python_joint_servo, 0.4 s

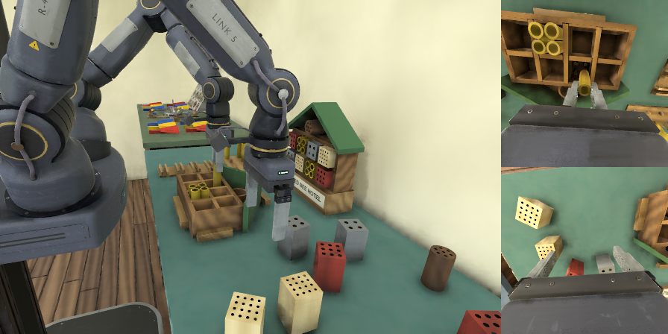R joints 5 25 -16 105 -17 46 -8, 423 -347 936, 0 0 -100, -1 100 1, 110. L joints -16 48 14 100 -39 49 57, 434 17 900, -1 0 -100, -1 100 0, 23. Torso joints 541. Base. Camera 223 -758 1201, 36 87 -35, 93 -36 4
right.servo_j([0.084, 0.431, -0.279, 1.833, -0.296, 0.801, -0.145])
right.gripper.move(0.110)
left.servo_j([-0.273, 0.846, 0.249, 1.746, -0.679, 0.864, 0.991])
left.gripper.move(0.023)
torso.move(0.541)
base.move(0.000, 0.000, 0.000)

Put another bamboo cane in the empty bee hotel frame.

left.servo_j([-0.267, 0.915, 0.218, 1.755, -0.736, 0.781, 1.031])
left.gripper.move(0.013)
base.move(0.000, 0.000, 0.001)
